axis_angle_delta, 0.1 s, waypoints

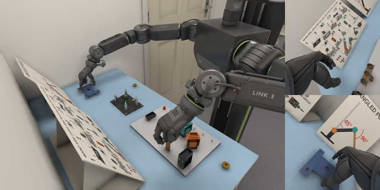R 710 -255 32, 0 0 -100, 93 38 0, 44, tips 13 0 105, 13 77 106, 5 37 63, -8 34 55, -18 33 50. L 474 338 153, 0 1 -100, -100 1 0, 33, tips 13 -16 104, 20 -62 105, 6 -62 106, -8 -34 55, -18 -33 50. Base. Camera 634 656 557, -21 -79 -57, -96 29 -4

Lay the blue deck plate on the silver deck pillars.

right position: 0.0 0.0 -1.9; gripper: 4.4; thumb: 0.0 0.0 0.0; middle: 0.0 0.0 0.0; ring: 0.0 0.0 0.0; little: 0.0 0.0 -0.1
left position: 0.0 0.1 0.0; rotation: -0.23 0.28 0.93 0.6; gripper: 3.3; thumb: 0.0 0.0 0.0; index: 0.0 0.0 0.0; ring: 0.0 0.0 0.0; little: 0.0 0.0 -0.2
base: 0.0 0.0 0.0
